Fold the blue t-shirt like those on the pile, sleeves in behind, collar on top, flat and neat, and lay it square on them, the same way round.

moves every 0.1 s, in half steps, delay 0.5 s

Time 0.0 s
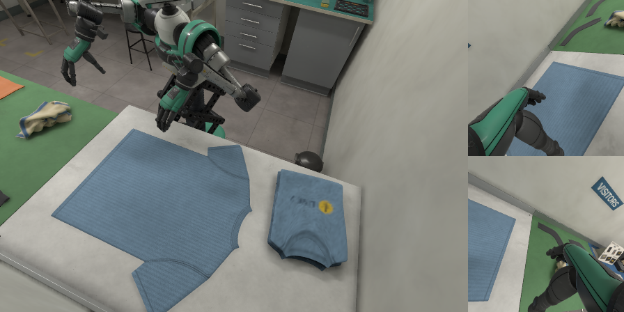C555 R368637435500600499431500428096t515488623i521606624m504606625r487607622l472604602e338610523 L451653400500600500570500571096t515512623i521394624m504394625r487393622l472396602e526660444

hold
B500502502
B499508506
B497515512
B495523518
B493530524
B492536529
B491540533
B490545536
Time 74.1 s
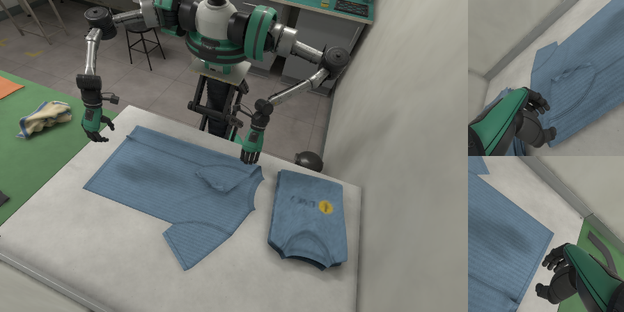C555 R382679399510596524464526411036t515522624i521572625m504572625r487573621l472575609e370614493 L525686385503600508535491593035t515478624i521428626m504428626r487427622l472425609e604618446

R498484486493498502500 L461466446494500501500
R495484486490498503500 L461470446
R495484486490500503500 L462472444496500502500
R495486486490500503500 L462476444496500502500
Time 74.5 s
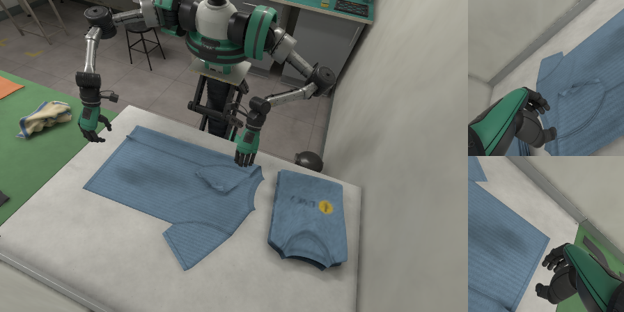C555 R380676396507598518464520409036t515522624i521572625m504572625r487573621l472575609e370613493 L517677374502600506535494594035t515478624i521428626m504428626r487427622l472425609e596635441

R498486486492500504500 L462480444494500501500
R497486488492498504500 L463482445494498501500
R497486488493498502500 L464486448495498504500
R496488489493500502500 L467488450495500504500
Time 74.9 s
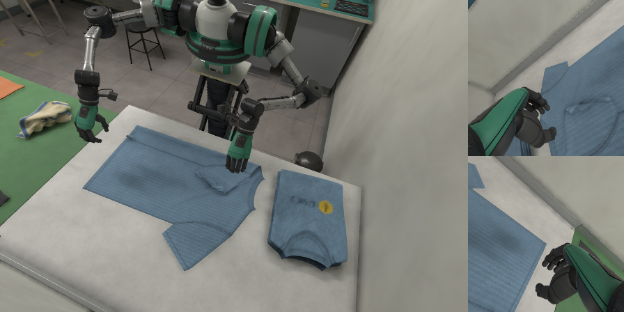C555 R379672392505599512464513407036t515522624i521572625m504572625r487573621l472575609e370613493 L508669360501600503535497594035t515478624i521428626m504428626r487427622l472425609e583642432

R497488490493500502500 L469490452
R497490490493500502500 L471492456494500501500
R497490490493500502500 L473494462
R499492492 L478496466
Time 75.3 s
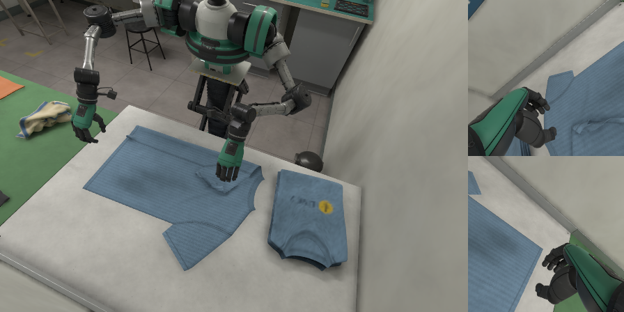C555 R379670389502600507465507407036t515522624i521572625m504572625r487573621l472575609e370612493 L501666350500600501534499594035t515478624i521428626m504428626r487427622l472425609e571644424

R499492494496498502500 L480496470497500500500
L489498482
R500498500
hold
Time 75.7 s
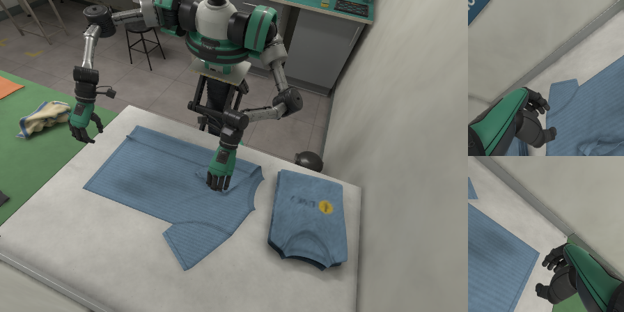C555 R378667387500600501465502406036t515522624i521572625m504572625r487573621l472575609e370612493 L494665340500600498535502594035t515478624i521428626m504428626r487427622l472425609e562643420

hold
hold
hold
R500504500 L500504500
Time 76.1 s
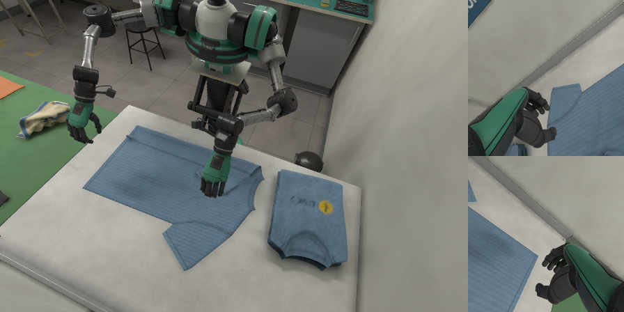C555 R378667386500600500466500406036t515522624i521572625m504572625r487573621l472575609e370612493 L492664336500600497535503594035t515478624i521428626m504428626r487427622l472425609e558642418

R500518500e498524499 L500518500e494526501
R500536500e496550499 L500536500e490550500
R500552500e494566498 L500554500e490566500
R498556496e494564498 L500556497502500501500e490566500
R498550499501500498500e494560498 L500550500e493562500
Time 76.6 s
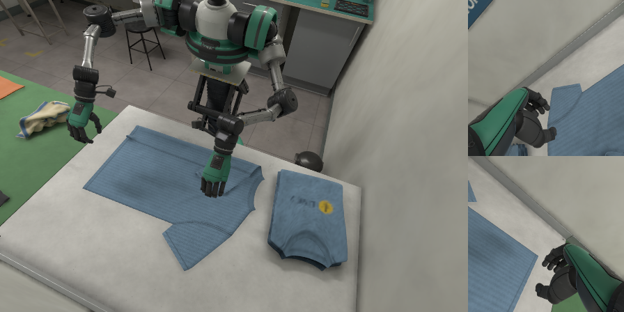C555 R378667386500600500466500406036t515522624i521572625m504572625r487573621l472575609e370612493 L492664336499600497535503594035t515478624i521428626m504428626r487427622l472425609e558642418

R500544503e494556498 L500544500e495556496
R502536501e493552500 L500536500e496552495
R502536501e491552498 L499538502e496554495
R500538500e491554498 L500538500e494558495
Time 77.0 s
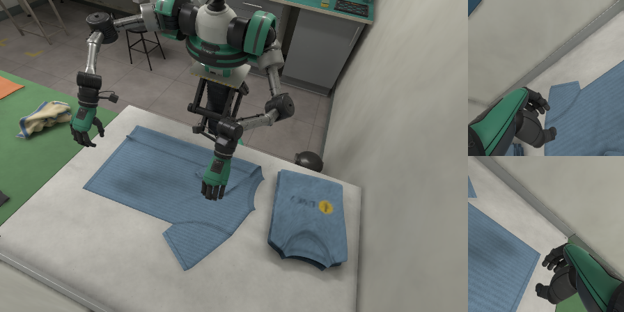C555 R378677386500600500466500406036t515522624i521572625m504572625r487573621l472575609e369624493 L492675336499600498535502594035t515478624i521428626m504428626r487427622l472425609e556654418

R500538500e491556498 L500538500e494560495
R500528500499500502500e491554498 L500526500e493556492
R500508500e494538501 L502508501498500499500e493538492
hold
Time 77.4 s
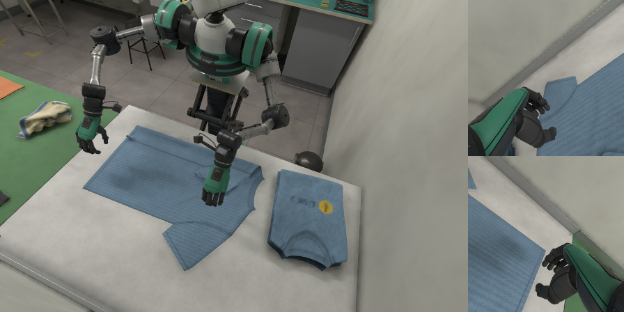C555 R378685386501600501466501406036t515522624i521572625m504572625r487573621l472575609e367636493 L492683336499600498535502594035t515478624i521428626m504428626r487427622l472425609e555666417

hold
L500500503
hold
R500502500
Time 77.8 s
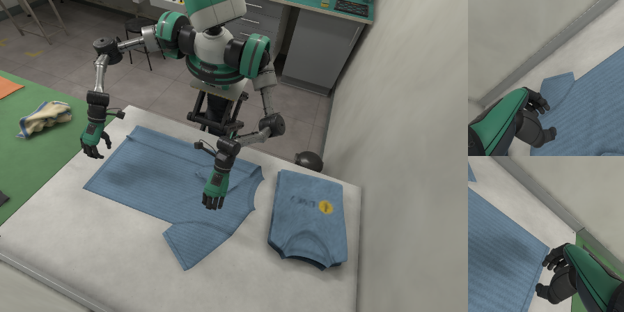C555 R378692386500600501466500406036t515522624i521572625m504572625r487573621l472575609e365646492 L492690336499600498535503594035t515478624i521428626m504428626r487427622l472425609e554678416

B503501500
B510502500
B518503500
B525504500
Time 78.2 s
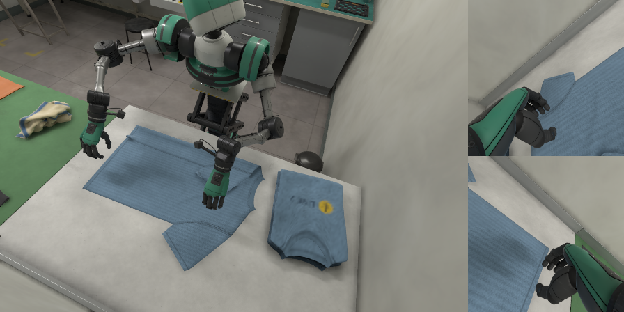C555 R378691386500600500466500406036t515522624i521572625m504572625r487573621l472575609e366646492 L492689336499600497535503594035t515478624i521428626m504428626r487427622l472425609e554677416

B530505499
B532505499
B529505500
B524504500
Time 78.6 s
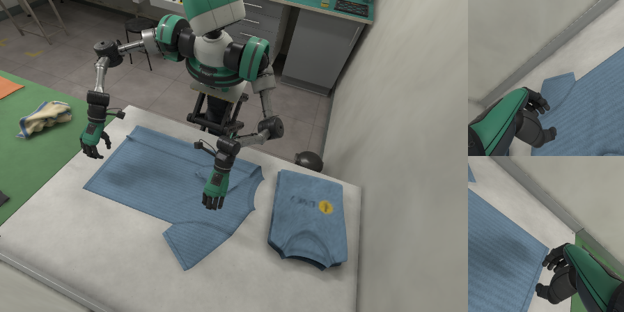C555 R377691383500600500466500406036t515522624i521572625m504572625r487573621l472575609e365646489 L491689333499600497535503594035t515478624i521428626m504428626r487427622l472425609e553677412

R502498504 B517503500
B509502500
hold
hold
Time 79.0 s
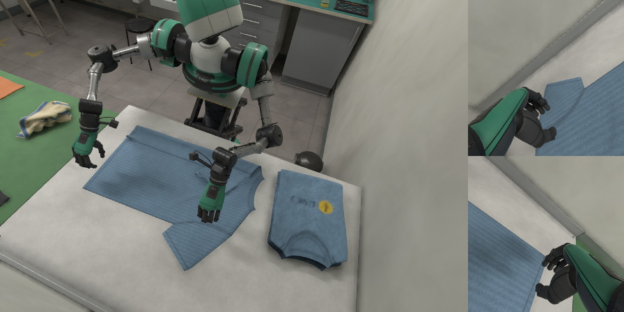C555 R374692371500600500466500406036t515522624i521572625m504572625r487573621l472575609e362646476 L488690321499600497535503594035t515478624i521428626m504428626r487427622l472425609e550677399

hold
hold
hold
hold
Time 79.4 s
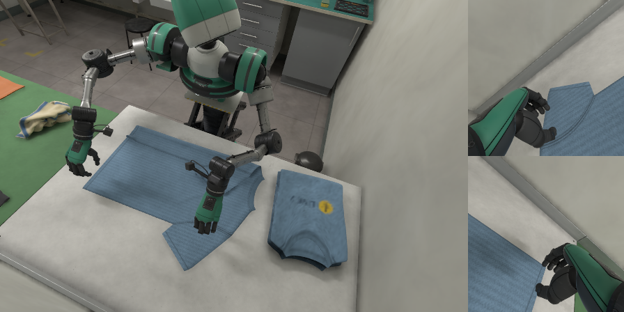C555 R373692365500600501466500406036t515522624i521572625m504572625r487573621l472575609e361646472 L487690315499600497535503594035t515478624i521428626m504428626r487427622l472425609e549677395

hold
R497500498 L496500492
R495502494 L490502483
R492504491 L487504478
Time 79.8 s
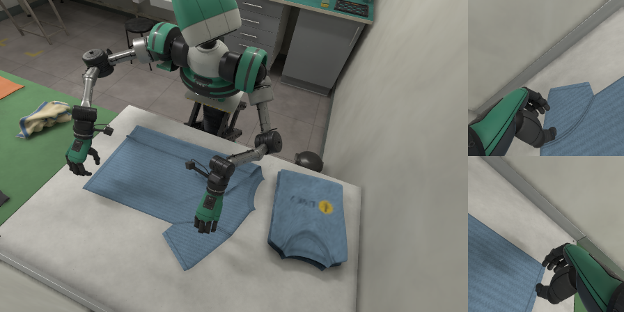C555 R373692365500600500466500406036t515522624i521572625m504572625r487573621l472575609e361646472 L487689315499600497535503594035t515478624i521428626m504428626r487427622l472425609e549677395

R490506490 L486506475
R490508490 L484506471500502500500
R490510490 L482508467
R490512490 L481508466
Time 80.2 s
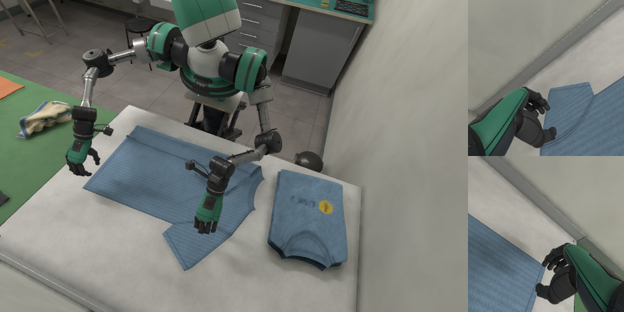C555 R373692365500600500465500406036t515522624i521572625m504572625r487573621l472575609e361646471 L486689314499600497535503594035t515478624i521428626m504428626r487427622l472425609e547677394

R490514490 L481510466500500500500
R490516490497500500500 L482512464500502500500
R492516491 L480514463
R492518494 L480516463
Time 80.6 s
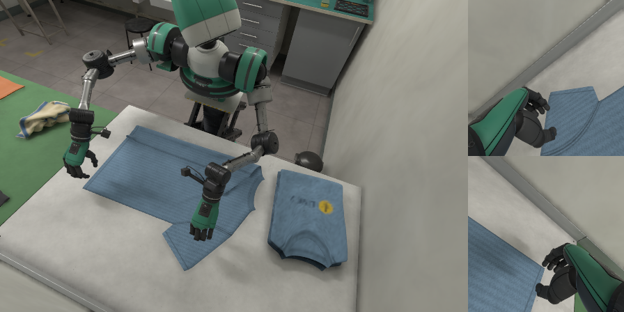C555 R371693363500600501465500406036t515522624i521572625m504572625r487573621l472575609e362647470 L483691308500600498536502593035t515478624i521428626m504428626r487427622l472425609e542674391

R494520495 L481518466500500500500
R495520496 L482522467
R497520498 L484524471500502500500
R498518499 L486528475
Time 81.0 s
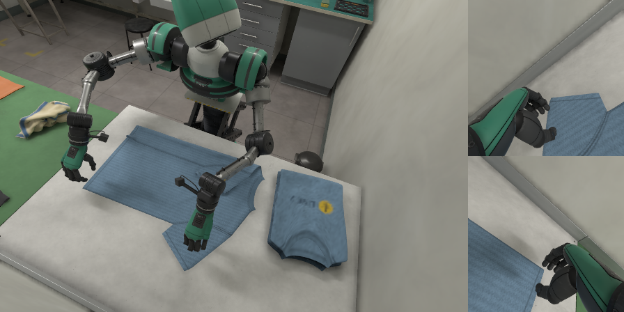C555 R368697360500600499466499406036t515522624i521572625m504572625r487573621l472575609e363648468 L479694299500600498537502593035t515478624i521428626m504428626r487427622l472425609e535671388

R498518499 L488528479
R498516499 L490528483
R500516500 L494528488
R500512500 L498526493
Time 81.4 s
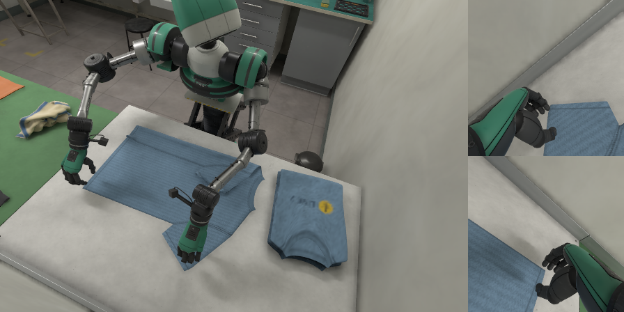C555 R367701359500600499466499406036t515522624i521572625m504572625r487573621l472575609e363650468 L475698293500600499537501593035t515478624i521428626m504428626r487427622l472425609e528666386

R500510500 L498522496
L500514500
hold
hold
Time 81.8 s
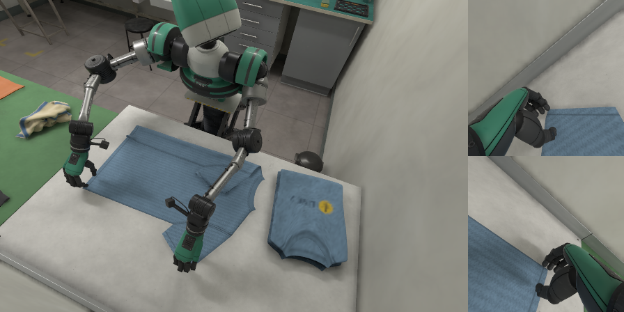C555 R367704359500600499465499406036t515522624i521572625m504572625r487573621l472575609e364651467 L473704289500600499538501593035t515478624i521428626m504428626r487427622l472425609e523663385

hold
L500500500
R500500500
R500504503499500502500 L502502501502502501500
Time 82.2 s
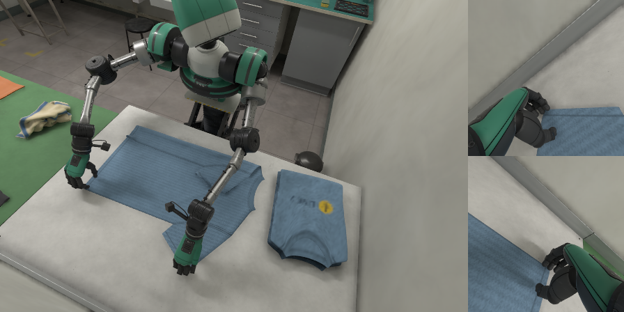C555 R367706359500600499466499406036t515522624i521572625m504572625r487573621l472575609e364652467 L473708288500600499538501593035t515478624i521428626m504428626r487427622l472425609e522664385

R502510504 L502506504
R502512507 L502510504
R504510505498500499500 L503510502
R502508504 L502508501
R502506501 L502508501
R500506500 L500508500
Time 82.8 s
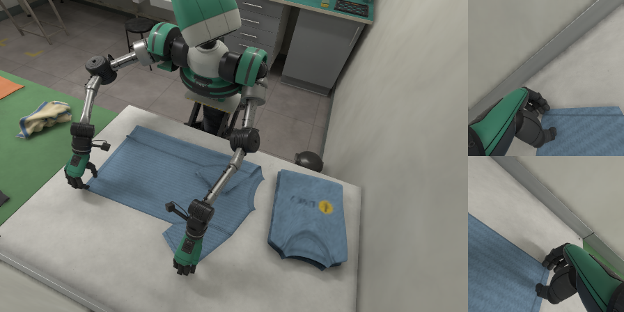C555 R367707359499600499465499406036t515522624i521572625m504572625r487573621l472575609e364652468 L473709288499600500538501592035t515478624i521428626m504428626r487427622l472425609e522664385

R500506500 L500506500
R500508500 L500506500
L500508500m500500499
R500510500
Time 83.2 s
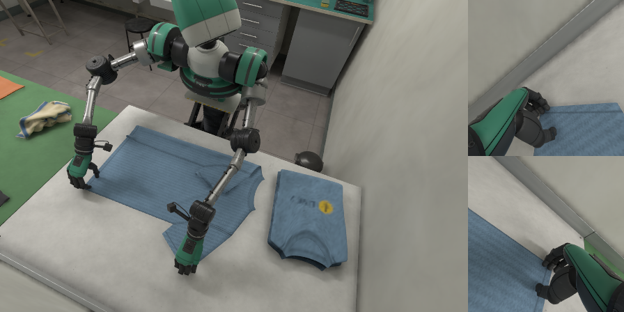C555 R367709360500600498465498406036t515522624i521572625m504572625r487573621l472575609e364653468 L473710289499600500538501592035t515478624i521428626m504428626r487427622l472425609e522665386

L500508500t499501500
hold
R500508500 L500510500
hold
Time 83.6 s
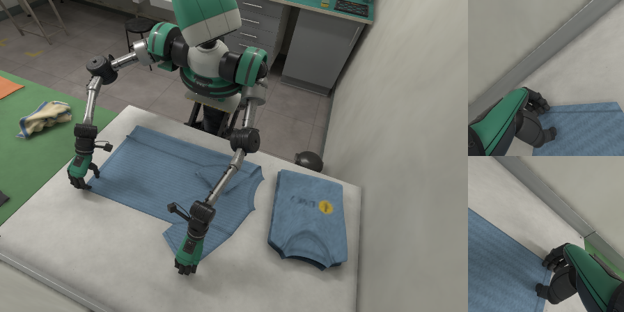C555 R367709360500600498465498406036t515521624i521572625m504572625r487573621l472575609e364653468 L473711289499600499538501592035t515478624i521428625m504428626r487427622l472425609e522665386

hold
Rt500500501
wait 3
Rt500501500r500498500l500498500 Lt500499501i500502500m500502501r500502500l500502500
R502510501502500501500i500499500m500499500 Lt500493499i500504499m500501500r500506500l500505500
R500508503t500503500i500497500m500497500r500498500l500497500 L500510503500500497500t501482496i500510498m500504499l500506500
R500508503t501506499m500499500r500495500l500495500 L502510504t502472491i499515496m500507498r500505500l500505500
R500508503t502515497i500493499m500496499r500495500 Lt503473490i499514496m500508498r500503500
R500508503t502524493i500489497m500494498r500495500l500496500 L502506501t502484494i500509498m500506499r500504500l500503500
R500508503t503527490i500486496m500492498r500497500l500497500 L500504503t501496499i500505500r500504500l500504500
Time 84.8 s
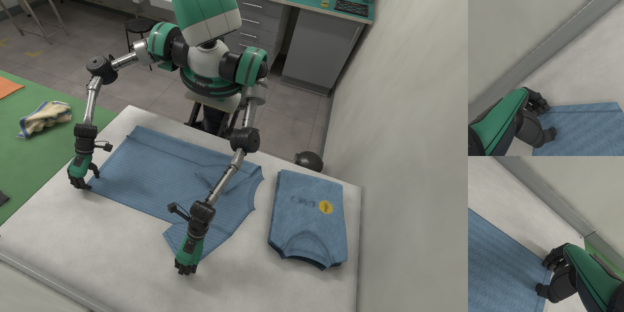C555 R367709360500600498465498406035t515522625i521572625m504572625r487572621l472574609e364653468 L473711289499600499538501592034t515478625i521428625m504429625r487428622l472426609e522665386

R500506503t502518493m500493499r500496500l500497500 L502506504t500498500i500504500r500504500l500504500
R502504504t501507498i500494499l500497500 L502508504t500500501i500503500m500501501r500504500l500504500
R502506504t500504499r500496500l500497500 L502508504t500503502i500502500l500504500
R501508506t500503500i499494499r500497500l500496500 L502508504t500504502i500501500r500503500
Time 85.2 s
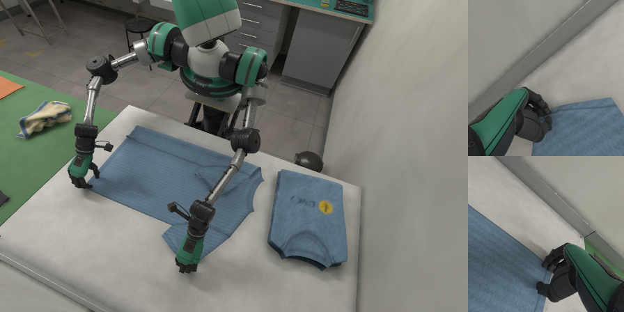C555 R367710360499600499465499406021t516532623i521567625m504569625r487567621l472569609e364653469 L473712289500600499538501592001t516455618i520441622m504436623r487435622l472432609e523666386

Rt500501500i499495499m500498500r500497500 L502510504m500500501
R501510506t500502500l500497500 L502510504t500501501m500500501l501501500
Ri500494499m500497500r500498500 L502510504t500495499i500503500m500502500
R501510506t500505498i500493498 L502510504t501491497i500505499m500503500r500501500
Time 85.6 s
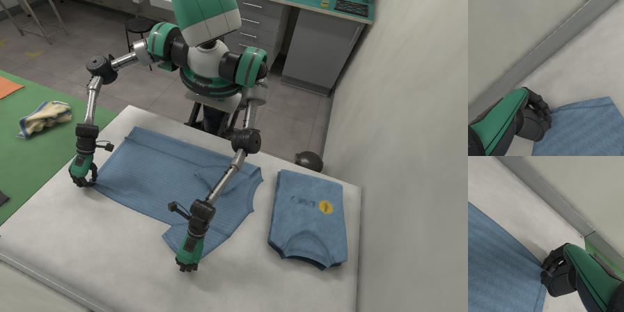C555 R368710361499600498465498406000t517546619i521561624m504562623r487563621l472565609e363653469 L474712290500600498538502592001t516456620i521441623m504438623r487440622l472437609e524667386

Rt501509496i500491497m500496499r500498500l501499500 L502510504t501486494i500509498m500504499l500502500
R501510506t501513494i500489496m501495498 L502510504t502485493i500510497m500504499r500502500
R501510506t502516493i500487495m501494498l500499500 L502510504t502485493m500504499l500502500
R501512506t502518492i499485495m501493498l500499500 L501510506t503481491i499512495m500504498r500502500l500502500
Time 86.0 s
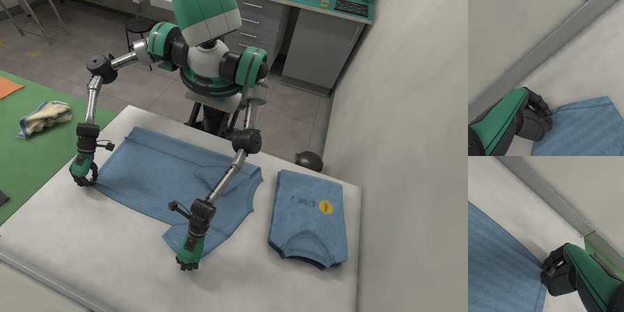C555 R368710362499600498465497406000t516546620i520561624m504561624r487560621l472561609e363653470 L474712290500600498538502592003t516459622i521442623m504439624r487442622l472440609e525668387

R501512506t502519490i499484494m500492497r500499500 L502510507t503480491i499514495m500504499r500502500
R501512506t502520490i499483494m500491497l500498500 Lt503478489i499515494m500504498
R501512506t502520489i499482493r500498500 Lt503477488i499516493m500505498r500502500l500501500
R501510506 L502512504t503477488i498517493m501506498l500502500
